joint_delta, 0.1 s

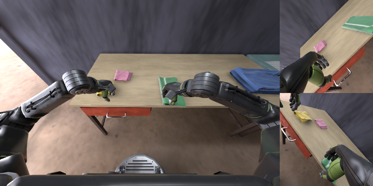R joints 62 53 -56 136 56 -87 52, 399 -147 963, 0 0 -100, 94 34 0, 44, tips 15 17 124, 21 77 125, 4 76 126, -13 77 121, -28 79 110. L joints 55 49 -48 133 50 -94 54, 422 165 960, 0 -1 -100, -98 19 0, 29, tips 15 -25 124, 21 -69 125, 4 -69 125, -12 -70 122, -27 -71 109. Torso joints 392. Base. Head 0 49. Camera 99 3 1358, 66 0 -75, 0 -100 0

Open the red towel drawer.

R499501500499500502499499t500500500l500500500 L501499499499499499500501t500500500i500500500m500499500r499501500l500500500 B480544500
